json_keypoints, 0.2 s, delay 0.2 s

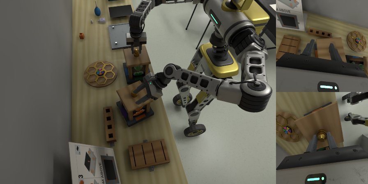R 486 -84 203, 0 0 -100, -99 13 0, 33. L 547 260 257, 71 0 -71, 0 -100 0, 50. Base. Camera 623 686 972, -10 -53 -84, -98 19 -1
{"right": {"points": [485.8, -83.7, 323.1, 511.9, -87.4, 203.1, 459.8, -80.6, 203.0]}, "left": {"points": [461.7, 260.3, 341.5, 546.5, 224.6, 256.9, 546.6, 294.9, 256.6]}, "base": [0.0, 0.0, 0.000]}

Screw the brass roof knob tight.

{"right": {"points": [485.6, -84.3, 323.1, 512.0, -67.2, 203.1, 459.7, -101.6, 203.1]}}
